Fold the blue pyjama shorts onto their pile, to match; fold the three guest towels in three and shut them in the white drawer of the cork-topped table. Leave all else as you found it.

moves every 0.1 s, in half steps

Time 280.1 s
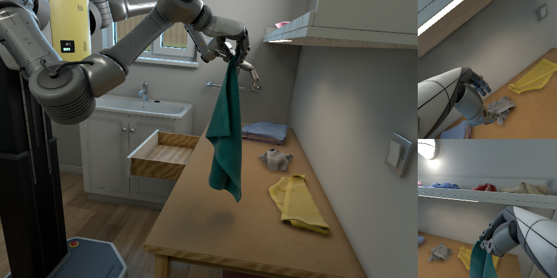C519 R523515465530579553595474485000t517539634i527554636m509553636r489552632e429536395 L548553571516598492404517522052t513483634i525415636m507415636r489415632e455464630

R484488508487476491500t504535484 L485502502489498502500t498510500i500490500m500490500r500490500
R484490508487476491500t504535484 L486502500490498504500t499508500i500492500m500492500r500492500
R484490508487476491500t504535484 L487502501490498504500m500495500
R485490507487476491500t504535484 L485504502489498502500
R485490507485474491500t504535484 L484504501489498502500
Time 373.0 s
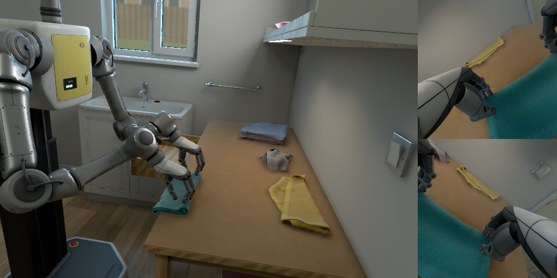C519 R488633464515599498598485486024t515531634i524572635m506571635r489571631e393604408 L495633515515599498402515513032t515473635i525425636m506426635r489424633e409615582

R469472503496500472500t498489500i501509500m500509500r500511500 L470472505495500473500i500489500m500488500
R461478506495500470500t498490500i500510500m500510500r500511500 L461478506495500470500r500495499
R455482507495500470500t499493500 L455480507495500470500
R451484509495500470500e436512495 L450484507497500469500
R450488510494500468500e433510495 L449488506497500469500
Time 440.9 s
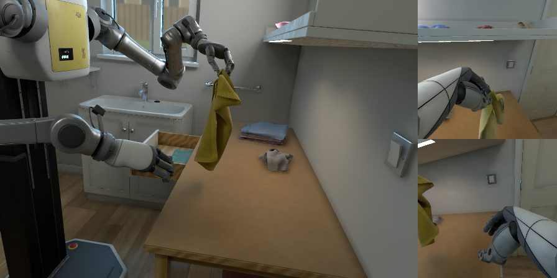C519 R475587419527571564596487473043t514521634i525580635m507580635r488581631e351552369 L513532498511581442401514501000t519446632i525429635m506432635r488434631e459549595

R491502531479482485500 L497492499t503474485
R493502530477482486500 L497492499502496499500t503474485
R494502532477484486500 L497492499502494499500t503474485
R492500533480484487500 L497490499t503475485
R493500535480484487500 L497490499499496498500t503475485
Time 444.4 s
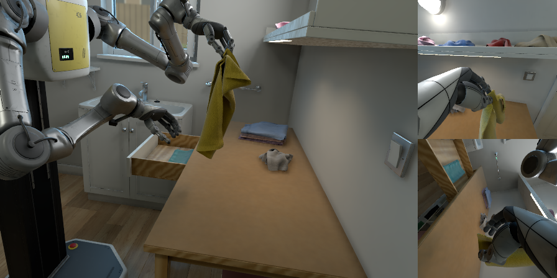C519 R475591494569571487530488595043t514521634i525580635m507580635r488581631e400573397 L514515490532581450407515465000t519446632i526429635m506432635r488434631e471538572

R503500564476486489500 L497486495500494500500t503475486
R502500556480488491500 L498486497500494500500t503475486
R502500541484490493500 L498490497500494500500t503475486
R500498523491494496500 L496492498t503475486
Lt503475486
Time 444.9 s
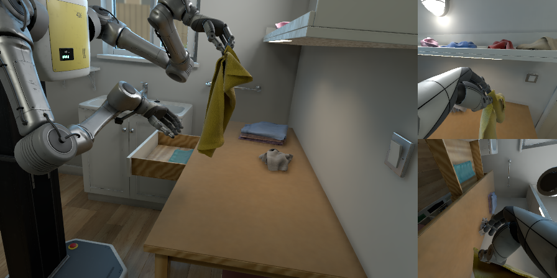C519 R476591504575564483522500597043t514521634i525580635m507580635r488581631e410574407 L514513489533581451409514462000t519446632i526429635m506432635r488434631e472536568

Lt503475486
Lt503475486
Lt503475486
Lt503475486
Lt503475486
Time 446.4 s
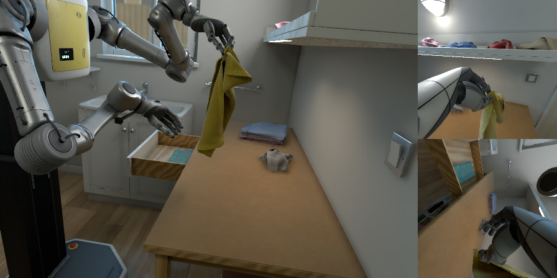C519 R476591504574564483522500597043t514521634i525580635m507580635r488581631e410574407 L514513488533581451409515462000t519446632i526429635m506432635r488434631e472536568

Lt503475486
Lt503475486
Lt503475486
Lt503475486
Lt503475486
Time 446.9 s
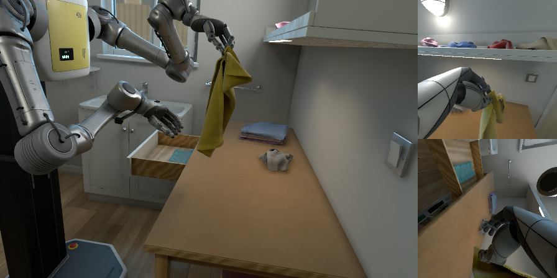C519 R476591504574564483522500597043t514521634i525580635m507580635r488581631e410574407 L514513488533581451409515462000t519446632i526429635m506432635r488434631e472536568

Lt503475486
Lt503475486
Lt503475486
Lt503475486
Rt500501500r500499500 Lt503475486
R498502504500502496500t501504500i500496500m500496500r500496500 Lt503475486
R500504507502504492500 Lt503475486
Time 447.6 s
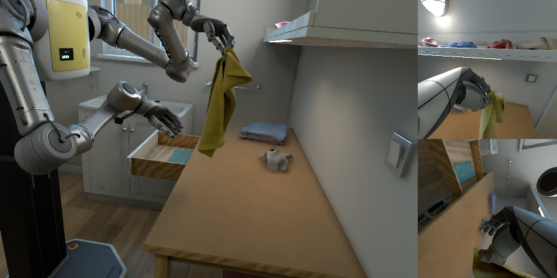C519 R476591504575564483523500597041t514523634i525579635m507579635r488579631e410574408 L514513488533581451409515462000t519446632i526429635m506432635r488434631e472536568

R503508512503508486500i500499500m499500500 Lt503475486
R506510513504510481500t501511498i499496499m500498499 Lt503475486
R508510514503512479500t500501500i500499500m500499500 Lt503475486
R513512509503512479500t500505499i500497500m500498500 Lt503475486
R517512508505512478500t499495501i500501501m500500501 Lt503475486
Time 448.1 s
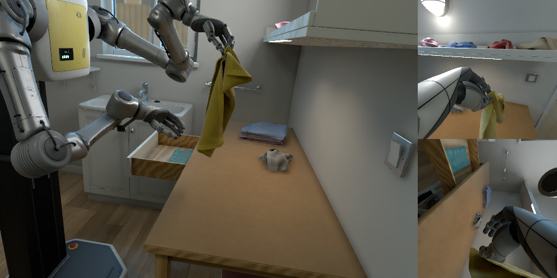C519 R479593507582553477531493595030t515529633i525575635m506576635r488577631e402581414 L514513488533581451409515462000t519446632i526429635m506432635r488434631e472536568

R518514505505512478500 L498498501t503475486
R519514504505512478500i500501500 Lt503475486
R523514502503510479500e487512520 Lt503475486
R524514501503510479500e494510520 Lt503475486
R527514497503510479500e497508521 Lt503475486
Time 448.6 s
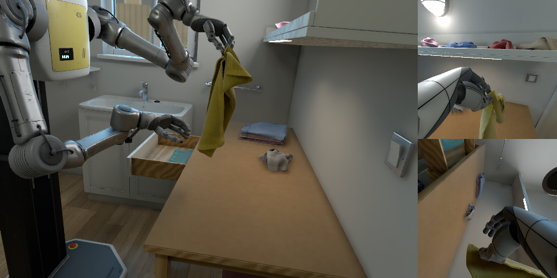C519 R485596507588538470538483591034t514526634i525576635m506576635r488577631e397586421 L514513489533581451409515462000t519446632i526429635m506432635r488434631e472536568

R527514497504510481500e498508520 Lt503475486
R528512496504508483500e506502517 Lt503475486
R532512494503506489500e515498509 Lt503475486
R538512488 Lt503475486
R535510485 Lt503475486
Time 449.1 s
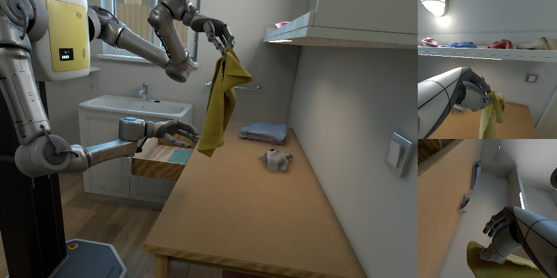C519 R494599505589528465542476588034t514525634i525576635m506576635r488577631e398586424 L514513489533581451409515462000t519446632i526429635m506432635r488434631e472536568

R528506485 Lt503475486
R514502492 Lt503475486
R503500498 Lt503475486
Lt503475486
Lt503475486
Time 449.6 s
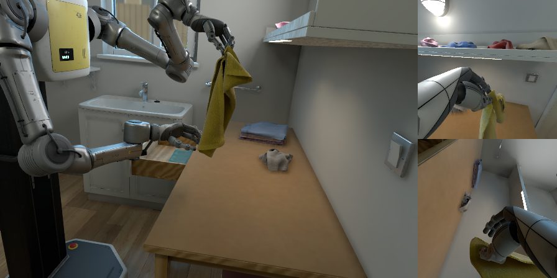C519 R498601503590528465541476588034t514525634i525576635m506576635r488577631e400585424 L514513489533581451409515462000t519446632i526429635m506432635r488434631e472536568

Lt503475486
Lt503475486
Lt503475486
Lt503475486
Lt503475486
Lt503475486
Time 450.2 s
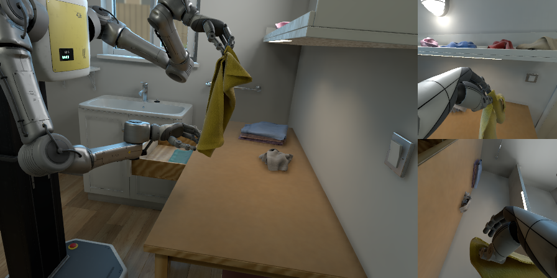C519 R498601504590528465541476588034t514525634i525576635m506576635r488577631e400585424 L514513489533581451409515462000t519446632i526429635m506432635r488434631e472536568

Lt503475486
Lt503475486
Lt503475486
Lt503475486
Lt503475486
Lt503475486
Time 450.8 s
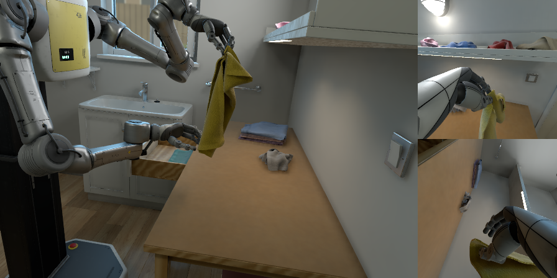C519 R498601504590528465541476588034t514525634i525576635m506576635r488577631e400585424 L514513489533581451409515462000t519446632i526429635m506432635r488434631e472536568

Lt503475486
Lt503475486
Lt503475486
Lt503475486
Lt503475486
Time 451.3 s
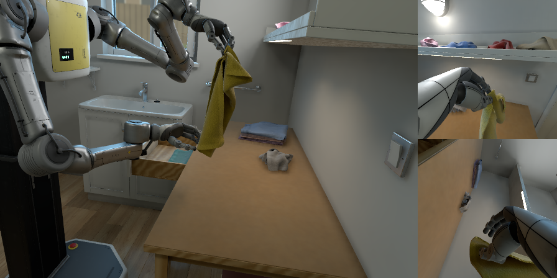C519 R498601504590528465541476588034t514525634i525576635m506576635r488577631e400585424 L514513489533581451409515462000t519446632i526429635m506432635r488434631e472536568

Lt503475486
R502498499 Lt503475486
R505500497 Lt503475486
R511502495 Lt503475486
R516504495 Lt503475486
R520506494 Lt503475486
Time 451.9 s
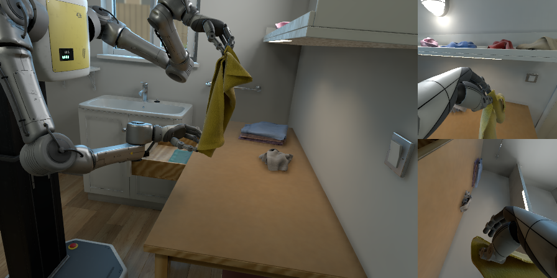C519 R501602502589528465542476588034t514525634i525576635m506576635r488577631e401585423 L514513489533581451409515462000t519446632i526429635m506432635r488434631e472536568

R520506494 Lt503475486
R522504493 Lt503475486
R522504493 Lt503475486
R517506494 Lt503475486
R514504496 Lt503475486
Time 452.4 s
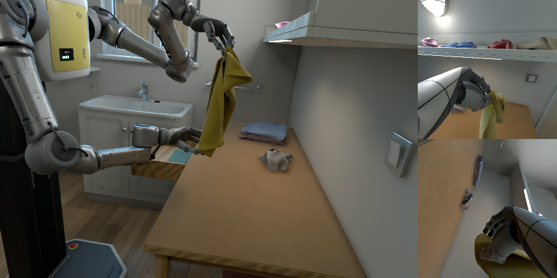C519 R506604501590528465541476588034t514525634i525576635m506576635r488577631e405584424 L514513489533581451409515462000t519446632i526429635m506432635r488434631e472536568

R508502497 Lt503475486
Lt503475486
Lt503475486
Lt503475486
Lt503475486
R499498498t501504500i500498500m500496500r500496500 Lt503475486
Rt501505500i500496500m500495500r500495500 Lt503475486
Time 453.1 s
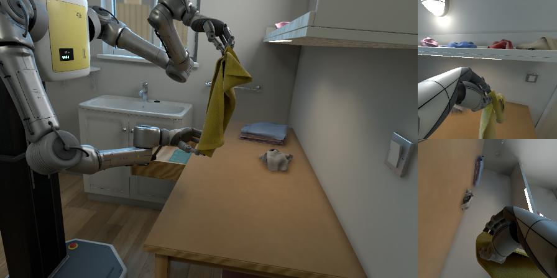C519 R507604500590528465541476588031t515528634i525575635m506574635r488574631e405583424 L514513489533581451409515462000t519446632i526429635m506432635r488434631e472536568

Rt501505500m500495500r500495500 Lt503475486
Rt501504500i500496500m500495500r500495500 Lt503475486
Rt501504500i500496500m500495500r500495500 Lt503475486
Rt501504500i500496500m500495500r500495500 Lt503475486
Rt501504500i500496500m500495500r500495500 Lt503475486
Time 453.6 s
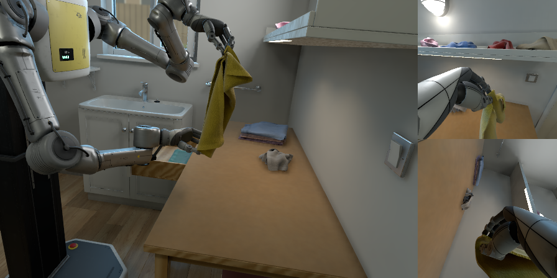C519 R507604500590528465541476588016t516534634i525568635m506566636r488566631e405583424 L514513489533581451409515462000t519446632i526429635m506432635r488434631e472536568

Rt501504500i500496500m500495500r500495500 Lt503475486
Rt501504500i500496500m500495500r500495500 Lt503475486
Rt501504500i500496500m500494500r500495500 Lt503475486
Rt501504500i500496500m500494500r500495500 Lt503475486
Rt501504500i500496500m500494499r500495500 Lt503475486
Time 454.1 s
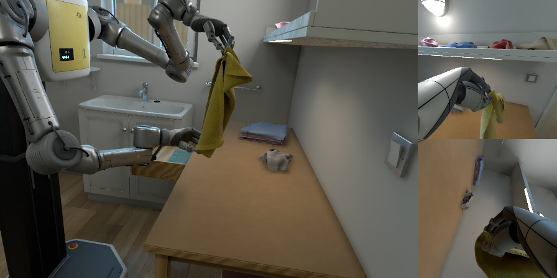C519 R507604500590528465541476588003t517540634i525562635m506557636r488558632e405583424 L514513489533581451409515462000t519446632i526429635m506432635r488434631e472536568

Rt501504500i500495500m500494499r500494500 Lt503475486
Rt501504500i500495500m500494500r500494500 Lt503475486
Rt501506500i500495500 Lt503475486
Rt500502499i500494499 Lt503475486
Ri500493499m500496498 Lt503475486
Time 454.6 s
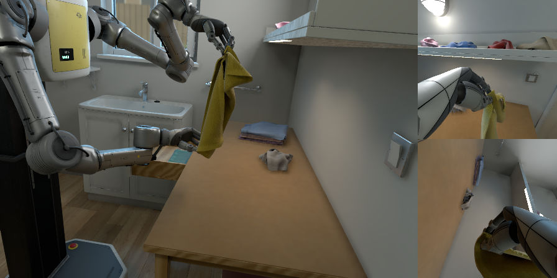C519 R507604500590528465541476588001t516539636i525556636m507554637r488552632e405583424 L514513489533581451409515462000t519446632i526429635m506432635r488434631e472536568

Rt502513497i499495498m499494497 Lt503475486
Rt503527491i497490495m499491495 Lt503475486
Rt505538484i495484492m499488493 Lt503475486
Rt505539481i495480490m499486492 Lt503475486
Rt505538481 Lt503475486
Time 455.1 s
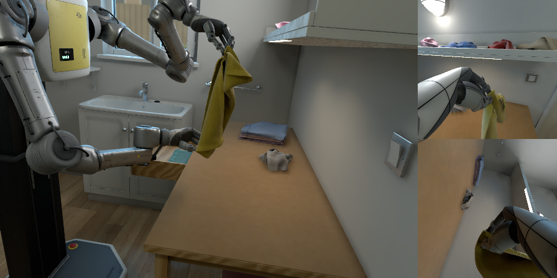C519 R507604500590528465541476588000t517542635i523557636m506555637r488552632e405583424 L514513489533581451409514462000t519446632i526429635m506432635r488434631e472536568

Rt505538481 Lt503475486
Rt505536482 Lt503475486
Rt505536482i495480491 Lt503475486
Rt505535482 Lt503475486
Rt505535482 Lt503475486
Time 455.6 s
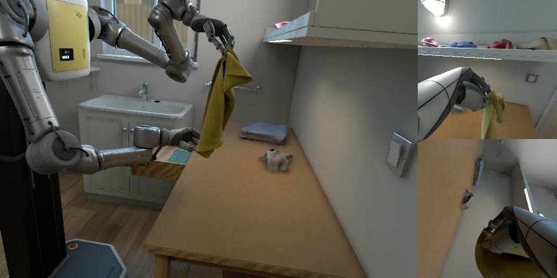C519 R507604500590528465541476588000t517544635i526556636m504553636r488551632e405583424 L514513489533581451409514462000t519446632i526429635m506432635r488434631e472536568

Rt504535482 Lt503475486
Rt504535482 Lt503475486
Rt504535482 Lt503475486
Rt504535482 Lt503475486
Rt504535482 Lt503475486
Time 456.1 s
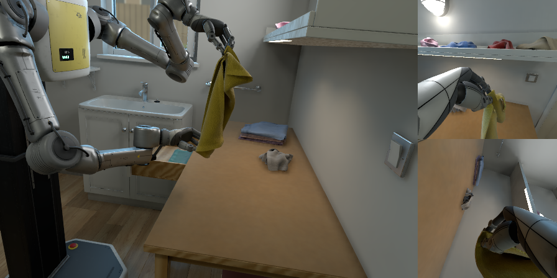C519 R507604500590528465541476588000t517544635i526556636m504553636r488551632e405583424 L514513489533581451409514462000t519446632i526429635m506432635r488434631e472536568

Rt504535482 Lt503475486
Rt504535482 Lt503475486
Rt504535482 Lt503475486
Rt504535482 Lt503475486
Rt504535482 Lt503475486
R497496499t504535482 L500502504t503475486
R494494494502500503500t504535482 L508508514498502501500t503475486e497504525
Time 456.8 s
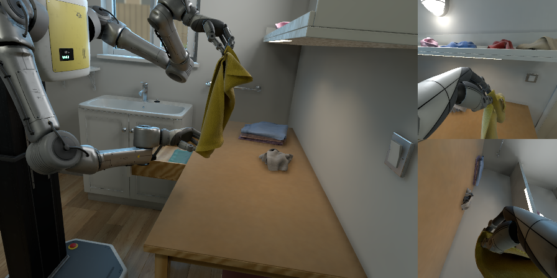C519 R507604500590528465541476588000t517544635i526556636m504553636r488551632e405583424 L514513489533581451409515462000t519446632i526429635m506432635r488434631e472536568

R493490488503500508500t504535483 L519518526498504501500t503475486
R490486485505498511500t504535483 L528526537497508502500t503475486
R488482481504498514500t504535483 L533534541497508502500t503475486
R489480479505498516500t504535483 L534536543496508500500t503475486
R489478479504498514500t504535482 L531538542496508500500t503475486
